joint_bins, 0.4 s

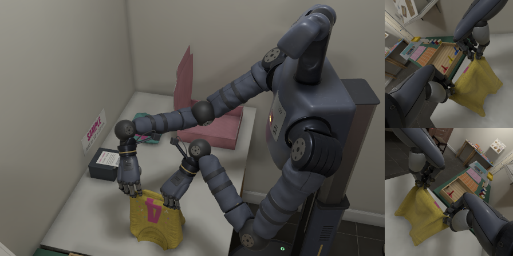R joints 50 2 -35 59 63 -87 -58, 572 23 202, -9 0 -100, -2 100 0, 0, tips 16 38 124, 22 53 126, 3 54 126, -13 48 122, -28 49 109. L joints 21 7 -47 114 -18 -115 79, 459 72 204, 6 -7 -100, -75 -66 1, 0, tips 16 -40 124, 22 -54 127, 2 -50 125, -13 -47 122, -28 -49 109. Torso joints 812. Base. Camera 417 977 1264, -3 -77 -63, -100 3 0

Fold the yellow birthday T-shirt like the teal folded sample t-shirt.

139 125 130 134 130 116 141 0 128 128 128 128 128 128 128 128 128 128 128 128 128 128 128 112 90 168 140 83 129 64 0 128 128 128 128 128 128 128 128 128 128 128 128 128 128 128 127 128 128 128
